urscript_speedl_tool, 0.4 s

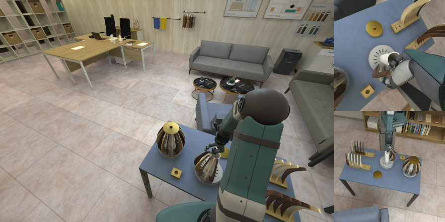R 267 740 447, -59 80 12, 78 60 -16, 12, tips 15 27 124, 16 67 125, 6 41 63. Base. Camera 1820, 0 66 75, 100 0 0

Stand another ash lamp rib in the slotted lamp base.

speedl(in_tool([0.002, 0.032, -0.174, 0.00, 0.35, 0.46]), a=5)
rq_move(213)
set_thumb([0.000, 0.000, 0.000])
set_index([-0.003, 0.006, 0.000])
set_middle([0.000, 0.005, 0.019])
set_base([0.000, 0.000, 0.000])
